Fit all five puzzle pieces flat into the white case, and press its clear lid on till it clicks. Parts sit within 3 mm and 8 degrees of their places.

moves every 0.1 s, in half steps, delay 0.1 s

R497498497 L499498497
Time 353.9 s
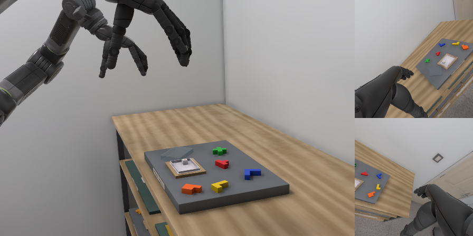C514 R489515414500600500600500505096t515488623i521606624m504606625r487607622l472604602e428506355 L461535534500600500400500495096t515512623i521394624m504394625r487393622l472396602e390531578

Lm500502500
Li498500500m500519499r500511501l500502501
R498498499 Li496500500m500544485r500542494l502524507
L496496499i495500500m502554462r502563467l506554496
Lm502539457r503549448l507560468
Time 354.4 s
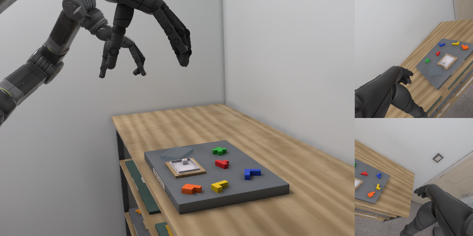C514 R489515414500600500600500505096t515488623i521606624m504606625r487607622l472604602e428506355 L461535534500600500400500495085t515512623i518395624m504430616r487425619l473413608e390531578

Li498500500m502516471l504536455
Ll501509466
L499498497m500501494l500499488
Li500501500m500500495r500499495l501499494
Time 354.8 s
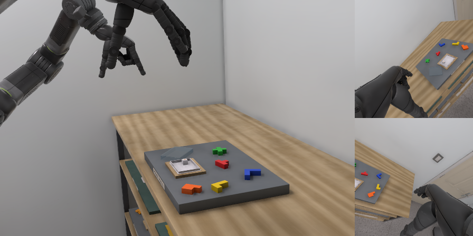C514 R489515414500600500600500505096t515488623i521606624m504606625r487607622l472604602e428506355 L461535534500600500400500495071t515512623i515395624m506457579r490461571l478462564e390531578

R497498492 L501498496t500494502i500506502
R494498487 L506500496t500489501i500511501
R492498471 L520506493t500489501i500515498
R489498455 L538516489t500490499i500511495
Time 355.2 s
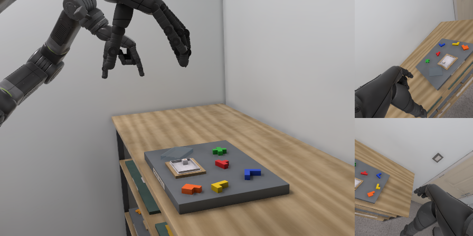C514 R489515413500600500600500505096t515488623i521606624m504606625r487607622l472604602e428506354 L462535534500600500400500495058t515504625i515405626m506457574r490460566l479461560e390531578

R486498441 L565528482t500491495i500510488
R483498438 L586542477t500489489i501510485
R483498438 L600558473501498498500t501489484i500504493
R484498441 L604572475t499496491i500503495e556502476
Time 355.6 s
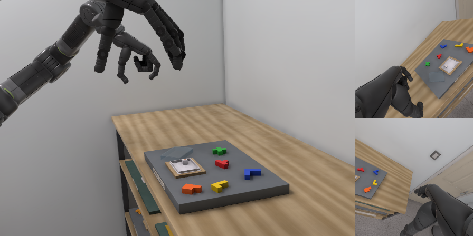C514 R487515402500600500600500505096t515488623i521606624m504606625r487607622l472604602e425509347 L475542531499600500400499495036t516489617i516421611m506457574r490460566l479461559e397530576

R487498450 L606582474501498498500t500496493i500501497
R489498466 L604584475t500494500i501506498m500500499r500500499l500500499
R492498482 L604588475t500498498i500500499m500500501r499500500l499500500
R497498492 L607590476499498497500m500500501r500500501l500500501
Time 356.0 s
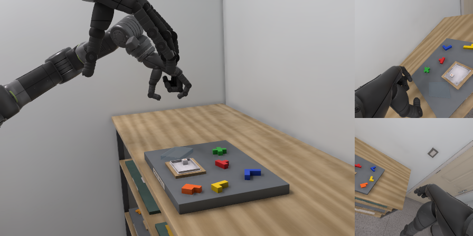C514 R485516394500600500600500505096t515488623i521606624m504606625r487607622l472604602e421511341 L495557525499600500400499494027t516482609i516424608m506457574r490460566l479461559e409531570

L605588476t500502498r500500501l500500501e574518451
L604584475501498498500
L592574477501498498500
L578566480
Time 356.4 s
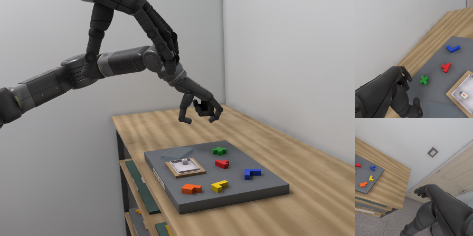C514 R485516393500600500600500505096t515488623i521606624m504606625r487607622l472604602e421512341 L516575521499600500400499493030t516484607i516422607m506457575r490460566l479461560e423535561

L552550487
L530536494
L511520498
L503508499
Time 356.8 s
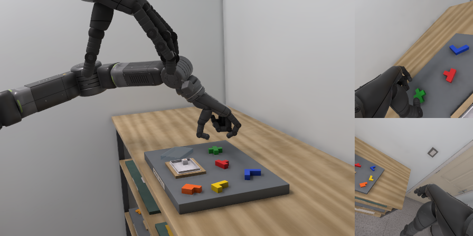C514 R485516393500600500600500505096t515488623i521606624m504606625r487607622l472604602e421512340 L526584518499600500400499493030t516484607i516422607m506457575r490460566l478461560e431540554

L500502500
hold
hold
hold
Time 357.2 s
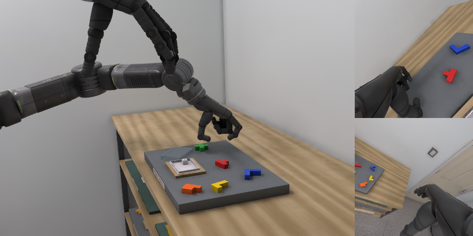C514 R484515393500600500600500505096t515488623i521606624m504606625r487607622l472604602e421512340 L526585518500600500400500493030t516484607i516422607m506457575r490460566l478461560e431541553

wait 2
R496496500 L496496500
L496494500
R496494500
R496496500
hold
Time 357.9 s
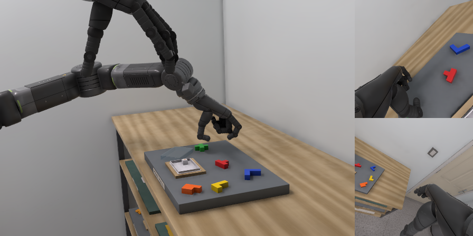C514 R484515393500600500600500505096t515488623i521606624m504606625r487607622l472604602e421512341 L526585518500600500400500493030t516484607i516422607m506457575r490460566l478461560e431541554

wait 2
L496496499500498500500
L496496500500490500500
L490494503500478500500
L483494511500450500500e504480489
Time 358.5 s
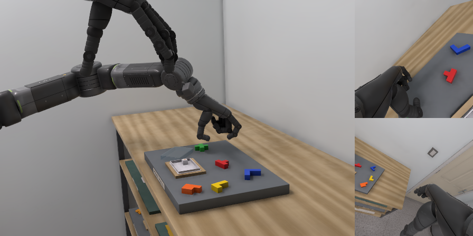C514 R484515394500600500600500505096t515488623i521606624m504606625r487607622l472604602e421512341 L526585518500600500400500491030t516484607i516422607m506457575r490460566l478461560e431540554

L475494516500422500500e510472478
L471496521501400498500
L469498520502392501500
L468498522502388501500
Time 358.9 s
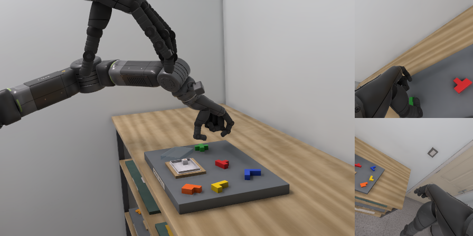C514 R484515393500600500600500505096t515488623i521606624m504606625r487607622l472604602e421512341 L522584521500600499414500448030t516484607i516422607m506457575r490460566l478461560e432536551

L466498521502386501500e540496434
L466502521502390501500e539500431
L469504520500400500500
L477506515499428502500
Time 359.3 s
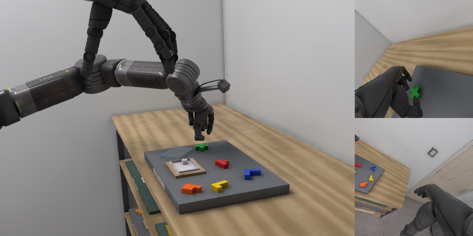C514 R484515393500600500600500505096t515488623i521606624m504606625r487607622l472604602e421512341 L516585525501600500472500404030t516484607i516422607m506457575r490460566l478461560e439535540

L484506509499456502500
L492504503501480503500
L495502502
hold
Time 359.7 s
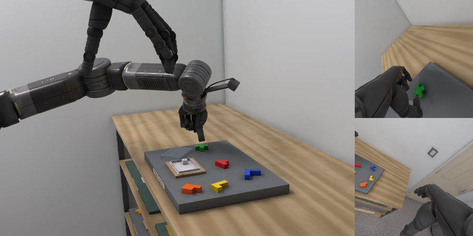C514 R484515393500600500600500505096t515488623i521606624m504606625r487607622l472604602e421511340 L513586527500600500507500400030t516484607i516422607m506457575r490460566l478461560e442537534

hold
hold
L497508501
L497516501
L497524501498498499500
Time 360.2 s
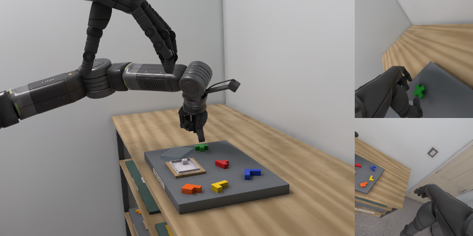C514 R484515393500600500600500505096t515488623i521606624m504606625r487607622l472604602e420511340 L513586528500600500508500400030t516484607i516422607m506457575r490460566l478461560e442538534

L499524502
L499522502
L497516501
L497508501
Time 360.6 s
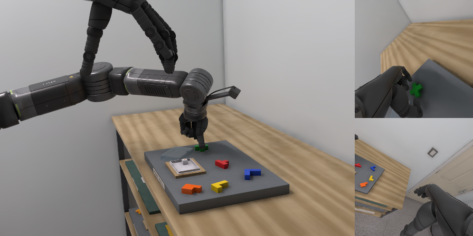C514 R484515393500600500600500505096t515488623i521606624m504606625r487607622l472604602e420511340 L513592528500600500509500400030t516484607i516422607m506457575r490460566l478461560e443540534

hold
hold
hold
Lt501495499i501505500
hold
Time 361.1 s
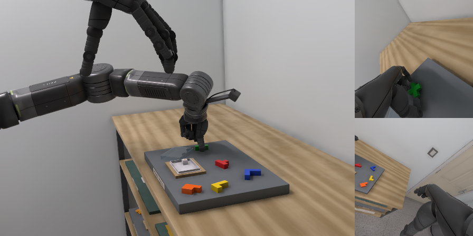C514 R484515393500600500600500505096t515488623i521606624m504606625r487607622l472604602e420511340 L513593528500600500509500400029t516484607i516422607m506457575r490460566l478461560e443541534

Lt501495500i501505500
Lt500497500i500505500
Li500505500
Lt500502500i500501500m500500499
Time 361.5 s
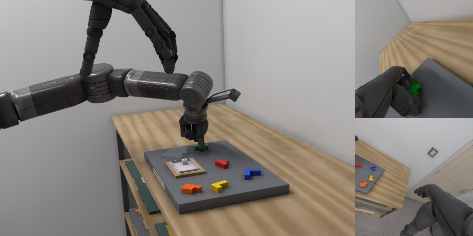C514 R484515393500600500600500505096t515488623i521606624m504606625r487607622l472604602e420511340 L513593528500600500509500400021t517479606i517429608m506457575r490460566l478461560e443541534

Lt500498499i501503498m500500498r500500498l500500498
Lt500494498i501505497m500500497r500500497l501500497
Li501505498m500500497r500500497
Lt500494498i501507498m500500497r500500497l501499497
Lt500493498i501508498m500500497r500500497
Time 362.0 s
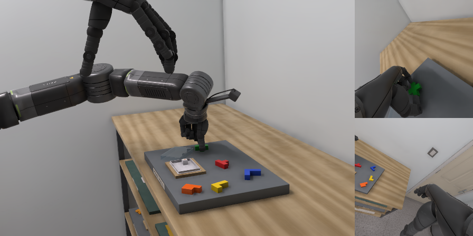C514 R484515393500600500600500505096t515488623i521606624m504606625r487607622l472604602e420511340 L513593528500600500508500400020t517478606i517429607m506456572r490460564l479461557e443541534

Li501509498m500500497r500500497l500500498
Lm500500497r500500497l500500498
hold
Lm500500497r500499497l500499498
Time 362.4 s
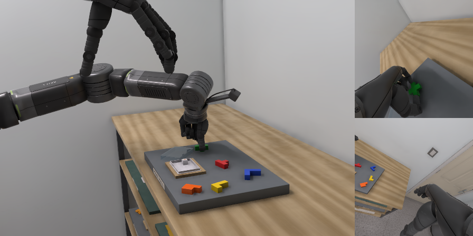C514 R484515393500600500600500505096t515488623i521606624m504606625r487607622l472604602e420511340 L513593528500600500508500400020t517478607i517429608m506456568r490460560l479460554e443541534

L498496499
L498488499m500500497l500499498
L496478494501508498500m500499498r500499499
L492464482501520498500
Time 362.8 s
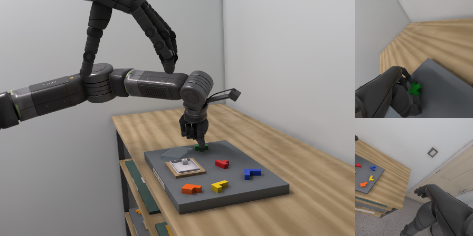C514 R484515393500600500600500505096t515488623i521606624m504606625r487607622l472604602e421512340 L513592528500600500508500400020t517478607i517429608m506456565r490459557l478459552e443541534

L486458458501544498500e483466522
L479458426498576499500m500499499r499499499l500499499e475460533
L471468401499600497500e469466544
L468482387499612497500e467482547
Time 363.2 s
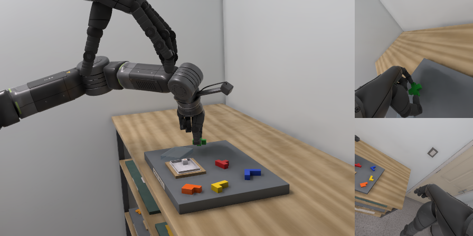C514 R484515393500600500600500505096t515488623i521606624m504606625r487607622l472604602e420512340 L511586520501600500481500402021t517478607i517429608m506455563r490458557l478458551e439535539

L468494387499616497500e474496541
L471502391498614499500e478504536
L475506407496598499500e486512527
L480508433496568499500e491512518
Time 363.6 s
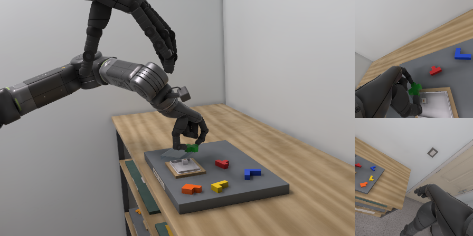C514 R484515393500600500600500505096t515488623i521606624m504606625r487607622l472604602e421512341 L505584499502600499419501441021t517478607i517429608m506455562r490458556l478458551e434533547

L490506464496538499500
L495506485
L499504497
hold
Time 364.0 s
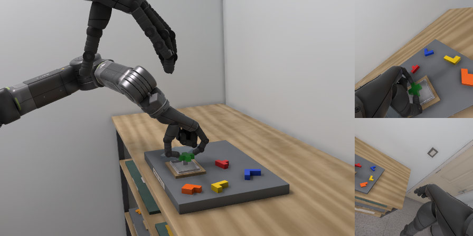C514 R484515393500600500600500505096t515488623i521606624m504606625r487607622l472604602e420511340 L503585489501600497404500471021t517478607i517429608m506455562r490458556l478458551e433535549

hold
L497498501500500500500
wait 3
L499504502
L499510502498498499500
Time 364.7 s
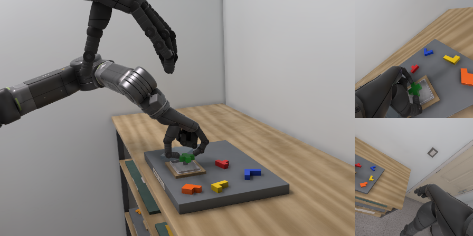C514 R484515393500600500600500505096t515488623i521606624m504606625r487607622l472604602e420511340 L503586489501600497404500471021t517478607i517429608m506455562r490458556l478458551e433535549

L499512502
L498510499
L497506501
hold
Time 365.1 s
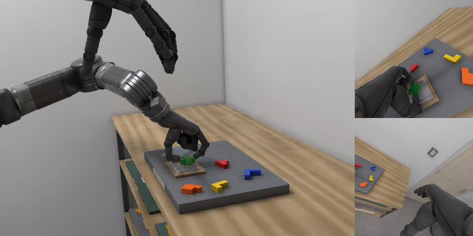C514 R484515393500600500600500505096t515488623i521606624m504606625r487607622l472604602e420511340 L503588490501600496405500470021t517478607i517429608m506455562r490458556l478458551e433536550

L499500504
L497500501
L497504501
L498506499
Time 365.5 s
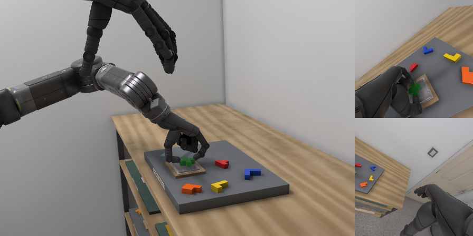C514 R484515393500600500600500505096t515488623i521606624m504606625r487607622l472604602e420511340 L503589490501600496405500470021t517478607i517429608m506455562r490458556l478458551e433536550

L499508502
L501506503
L499504502
L499502502
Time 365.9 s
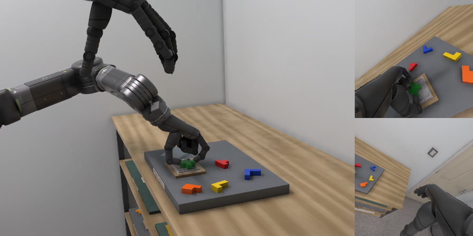C514 R484515393500600500600500505096t515488623i521606624m504606625r487607622l472604602e420511340 L503591490501600496405500470021t517478607i517429608m506455562r490458556l478458551e433537550

L497500501
hold
hold
L497494501
L498488499
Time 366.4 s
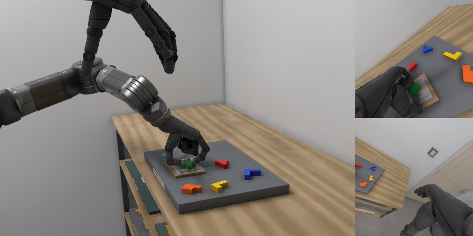C514 R484515393500600500600500505096t515488623i521606624m504606625r487607622l472604602e420511340 L503591490502600496405500470021t517478607i517429608m506455562r490458556l478458551e433538550

L497478497
L497472497
L497472497
L498480499
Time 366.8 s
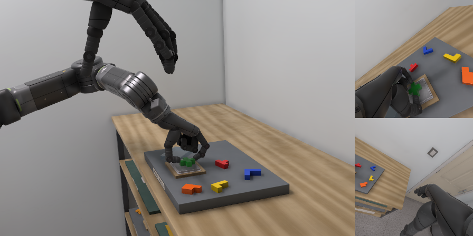C514 R484515393500600500600500505096t515488623i521606624m504606625r487607622l472604602e420511340 L503588490501600496405500470021t517478607i517429608m506455562r490458556l478458551e433536550

hold
hold
hold
hold
hold
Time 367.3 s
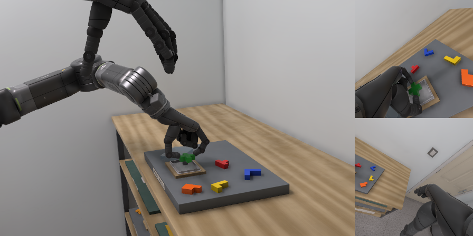C514 R484515393500600500600500505096t515488623i521606624m504606625r487607622l472604602e420511340 L503586489501600496405500470021t517478607i517429608m506455562r490458556l478458551e433536550

L497504501499500502500
L497510501
L497512501
L497510501497500501500
L497506501
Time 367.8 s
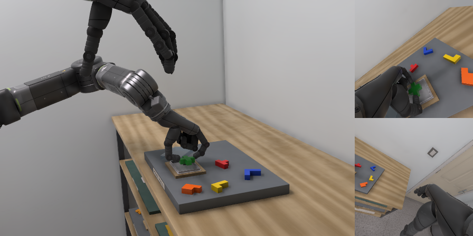C514 R484515393500600500600500505096t515488623i521606624m504606625r487607622l472604602e420511340 L503588489500600496405499470021t517478607i517429608m506455562r490458556l478458551e433536550

hold
L499500502
hold
L497504501
L497506501
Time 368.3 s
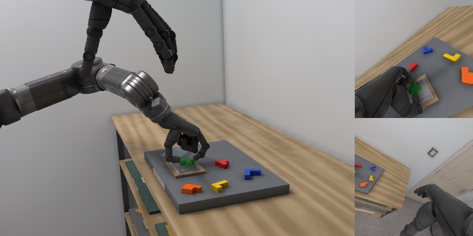C514 R484515393500600500600500505096t515488623i521606624m504606625r487607622l472604602e420511340 L503589490500600495405498470021t517478607i517429608m506455562r490458556l478458551e433537550

L499508502
L501506503e500498500
L499504502
L497502501
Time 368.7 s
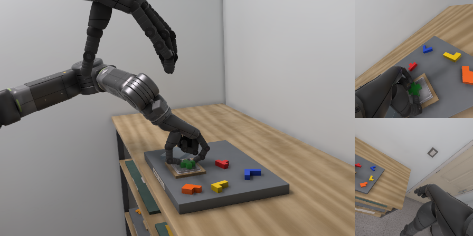C514 R484515393500600500600500505096t515488623i521606624m504606625r487607622l472604602e420511340 L503591490500600495405498470021t517478607i517429608m506455562r490458556l478458551e433538550

hold
hold
hold
hold
Lt501496499i501505498
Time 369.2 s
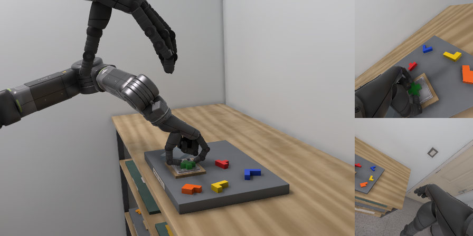C514 R484515393500600500600500505096t515488623i521606624m504606625r487607622l472604602e421512341 L503591490500600495405498470021t517478607i517429608m506455562r490458556l478458551e433537550

Lt500499500i500501500
L499498502t500501500i500499500
Lt499502500i499498500
Lt499503500i499497500
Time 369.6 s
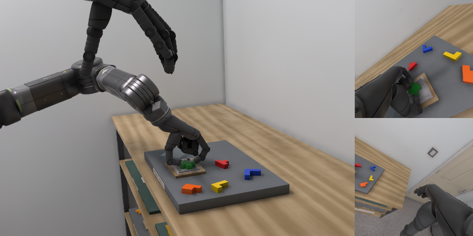C514 R484515393500600500600500505096t515488623i521606624m504606625r487607622l472604602e421512341 L503591490500600495405498470022t517479607i517429608m506455562r490458556l478458551e433537550

Lt499503500i499497500
Li500497500m500501504r500501502l500501501
Lm500501506r500502506l501503503
L498496499m500500506r500501506l501502505
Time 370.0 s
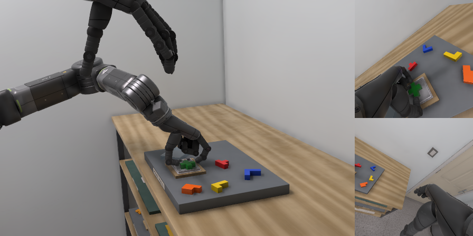C514 R484515393500600500600500505096t515488623i521606624m504606625r487607622l472604602e421512341 L503591490500600495405498470027t516482607i516425608m506455565r490459557l478459551e433537550

Lm500500506
Lt500499500m500501505r500500502l500500502
Lm500501504r500501503l500500502
Lr500500502
